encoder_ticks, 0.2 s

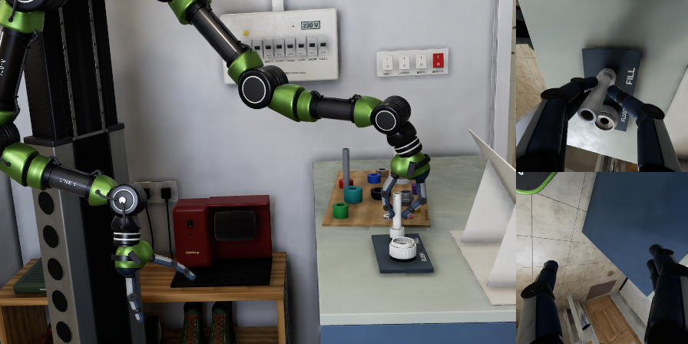R joints -25 -31 103 -17 -74 -21, 296 -145 834, 47 28 -83, 42 76 50, 126, tips 0 -75 146, 12 74 147, -12 74 147. L joints 4 37 50 -11 -63 -155, 689 268 969, -21 -10 -97, 88 42 -24, 14, tips 0 16 145, 12 -14 146, -12 -15 147. Torso joints 796. Base. Camera 1333 -1201 1500, -56 79 -26, 82 57 -5
1758,1694,3221,1853,1200,1806,126,0,-75,146,12,74,147,-12,74,147,2092,2464,2622,1927,1336,279,14,0,16,145,12,-14,146,-12,-15,147,796,0,0,2048

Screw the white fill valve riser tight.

1758,1694,3221,1853,1200,1807,126,0,-75,146,12,74,147,-12,74,147,2087,2473,2606,1815,1262,591,21,0,20,145,12,-17,146,-12,-19,147,796,0,0,2048
